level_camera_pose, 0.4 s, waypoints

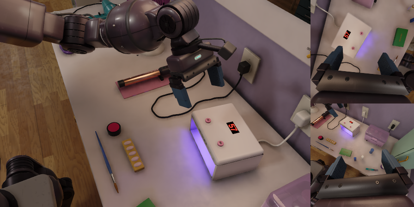R -32 261 -4, 57 53 63, 82 -25 -52, 94. L 99 412 436, 33 88 -35, -80 6 -59, 94. Camera 638, -1 72 69, 100 2 0
R492565249557553563582475448094 L525603359533588465420506441094

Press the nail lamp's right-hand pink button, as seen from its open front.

done
